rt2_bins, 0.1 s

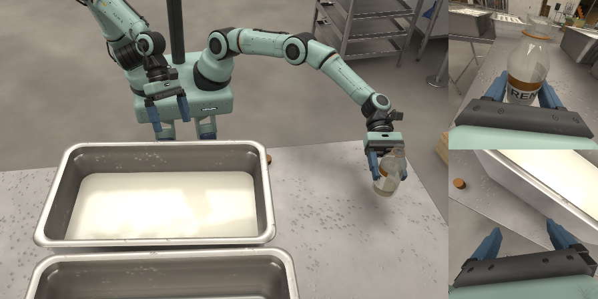R 387 -59 137, 56 15 -82, 54 -81 22, 93. L 644 493 89, 95 -19 -25, -21 -98 -2, 61. Camera 1297 -69 912, -70 12 -70, 17 98 0

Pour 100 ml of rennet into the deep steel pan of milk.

0 128 128 128 128 128 128 2 128 128 125 128 128 128 124
